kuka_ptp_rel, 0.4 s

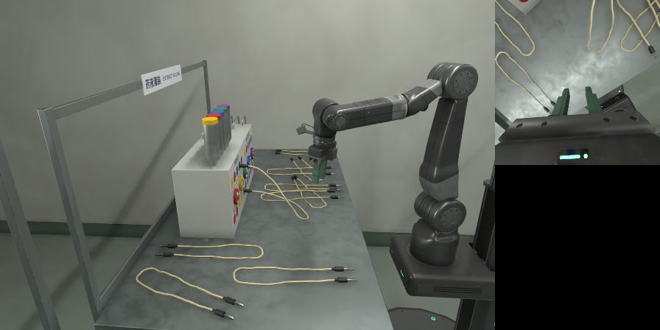R joints -17 11 84 -5 81 48, 469 38 232, 9 -6 -99, -50 -86 1, 30. Torso joints 341. Base. Camera 547 1106 686, 14 -92 -36, -99 -13 -5

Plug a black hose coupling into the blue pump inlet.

PTP_REL {A1 6.01, A2 -1.13, A3 5.13, A4 -2.28, A5 -2.48, A6 21.07}
